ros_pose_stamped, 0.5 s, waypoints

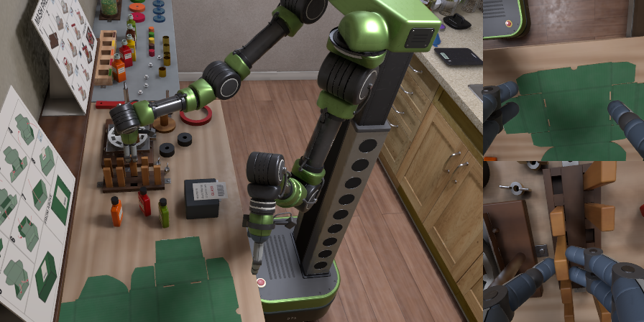R 670 -10 114, 0 0 -100, 1 100 0, 9, tips 0 -15 146, 12 11 147, -12 11 147. L 342 510 262, 0 0 -100, 17 99 0, 90, tips 0 54 145, 12 -53 147, -12 -53 147. Base. Camera 550 1103 1170, -17 -70 -69, -98 15 9
right_pose: {position: {x: 0.6698, y: -0.0097, z: 0.1144}, orientation: {x: 0.004, y: 1.000, z: -0.002, w: 0.001}}
right_gripper: {position: 0.0088}
right_thumb: {thumb_x: 0.0000, thumb_y: -0.0150, thumb_z: 0.1456}
right_index: {index_x: 0.0115, index_y: 0.0106, index_z: 0.1471}
right_middle: {middle_x: -0.0115, middle_y: 0.0113, middle_z: 0.1469}
left_pose: {position: {x: 0.3419, y: 0.5100, z: 0.2624}, orientation: {x: 0.087, y: 0.996, z: -0.001, w: 0.000}}
left_gripper: {position: 0.0902}
left_thumb: {thumb_x: 0.0000, thumb_y: 0.0543, thumb_z: 0.1452}
left_index: {index_x: 0.0115, index_y: -0.0530, index_z: 0.1468}
left_middle: {middle_x: -0.0115, middle_y: -0.0530, middle_z: 0.1468}
base: {forward: 0.0000, left: 0.0000, turn_left: 0.000}

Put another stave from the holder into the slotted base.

right_pose: {position: {x: 0.6337, y: -0.0809, z: 0.1539}, orientation: {x: -0.117, y: 0.993, z: -0.013, w: 0.000}}
right_gripper: {position: 0.0000}
right_thumb: {thumb_x: 0.0000, thumb_y: -0.0039, thumb_z: 0.1410}
right_index: {index_x: 0.0115, index_y: 0.0020, index_z: 0.1434}
right_middle: {middle_x: -0.0115, middle_y: 0.0032, middle_z: 0.1435}
left_pose: {position: {x: 0.3417, y: 0.5100, z: 0.2626}, orientation: {x: 0.087, y: 0.996, z: -0.001, w: 0.000}}
left_gripper: {position: 0.0901}
left_thumb: {thumb_x: 0.0000, thumb_y: 0.0546, thumb_z: 0.1452}
left_index: {index_x: 0.0115, index_y: -0.0530, index_z: 0.1461}
left_middle: {middle_x: -0.0115, middle_y: -0.0530, middle_z: 0.1461}
base: {forward: -0.0001, left: -0.0001, turn_left: 0.000}
